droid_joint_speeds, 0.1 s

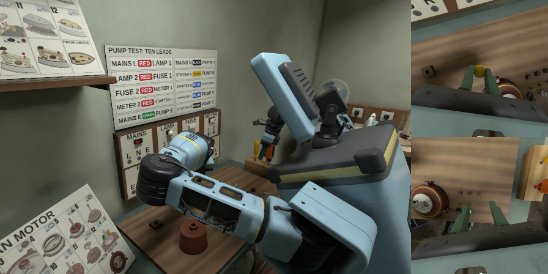R joints 150 61 -105 129 -81 82 51, 428 -248 217, 24 6 -97, 26 -96 0, 46. L joints 133 29 -101 103 -95 67 46, 558 67 167, 35 -20 -92, -49 -87 0, 24. Torso joints 396. Base. Camera -31 664 651, 63 -70 -33, -74 -67 1

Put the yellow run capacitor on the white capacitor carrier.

[-0.01, 0.01, -0.01, 0.01, -0.02, -0.01, 0.01, 0.58, -0.03, -0.23, 0.25, 0.21, 0.28, -0.03, -0.94, 1.00, 0.000, 0.000, 0.000, 0.00]
